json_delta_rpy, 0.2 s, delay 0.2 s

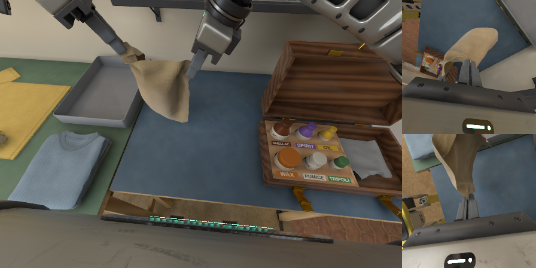R 405 51 271, 4 44 -90, 100 -7 1, 2. L 419 204 310, 14 -37 -92, 92 39 -2, 2. Base. Head 5 58. Camera 109 6 486, 53 5 -85, 9 -100 0

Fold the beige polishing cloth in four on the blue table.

{"right": {"position": {"x": 4.5, "y": -7.4, "z": 19.2}, "rotation": {"roll": -5.2, "pitch": 0.5, "yaw": 1.0}, "grip": 0.00}, "left": {"position": {"x": 0.2, "y": -3.0, "z": -11.3}, "rotation": {"roll": -4.0, "pitch": -1.4, "yaw": -5.2}, "grip": 0.05}}
